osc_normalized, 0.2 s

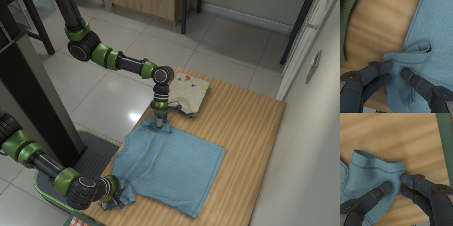R 468 -198 799, 0 1 -100, -28 -96 -1, 11, tips 0 -15 145, 12 14 146, -12 13 146. L 467 184 801, 0 -1 -100, 28 -96 1, 12, tips 0 15 146, 12 -14 147, -12 -14 147. Base. Camera 806 -412 1805, -26 53 -81, 90 44 -1

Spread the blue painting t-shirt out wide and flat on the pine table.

[0.000, 0.000, 0.000, 0.000, 0.000, 0.000, 0.82, 0.000, 0.000, 0.000, 0.000, 0.000, 0.000, 0.000, 0.000, 0.000, -0.004, 0.002, 0.000, 0.000, 0.000, 0.000, 0.82, 0.000, 0.000, 0.000, 0.000, 0.000, 0.000, 0.000, 0.000, 0.000, 0.000, 0.000, 0.000]
